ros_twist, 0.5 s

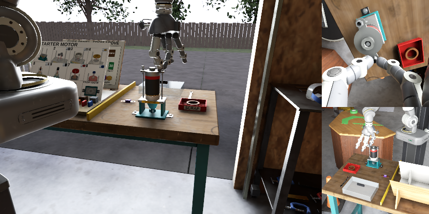R 523 -97 206, 0 0 -100, 100 -3 0, 4, tips 0 -16 176, 30 112 167, 0 12 177, -30 118 162. Base. Camera -167 -529 329, 79 50 -34, 54 -84 1

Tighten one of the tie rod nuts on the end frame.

twist: {linear: {x: 0.000, y: -0.001, z: 0.000}, angular: {x: 0.00, y: 0.00, z: -1.22}}
gripper: {position: 0.000}
thumb: {thumb_x: 0.000, thumb_y: 0.000, thumb_z: 0.000}
index: {index_x: 0.000, index_y: -0.008, index_z: 0.006}
middle: {middle_x: 0.000, middle_y: 0.002, middle_z: 0.001}
ring: {ring_x: 0.000, ring_y: -0.025, ring_z: 0.017}
cmd_vel: {linear: {x: 0.000, y: 0.000}, angular: {z: 0.000}}
